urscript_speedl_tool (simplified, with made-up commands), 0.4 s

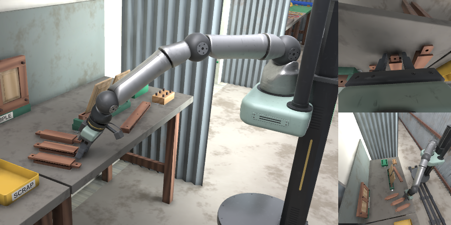R -264 674 1182, -41 91 10, -23 0 -97, 41. Base. Camera 690, 2 39 92, 100 -6 0

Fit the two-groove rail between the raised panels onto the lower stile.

speedl(in_tool([0.000, 0.000, 0.000, 0.00, 0.00, 0.00]), a=5)
rq_move(243)
set_base([0.000, 0.000, 0.000])
